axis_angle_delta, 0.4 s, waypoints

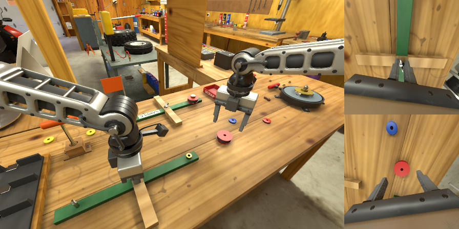R 517 -178 82, 0 0 -100, -52 -86 0, 78. L 337 109 36, 0 0 -100, -95 -32 0, 13. Base. Camera 127 3 412, 79 3 -61, 3 -100 0

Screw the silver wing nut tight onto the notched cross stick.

right position: 0.0 0.0 0.0
left rotation: 0.01 -0.31 -0.95 0.3; gripper: 5.0
base: 0.0 0.0 0.0
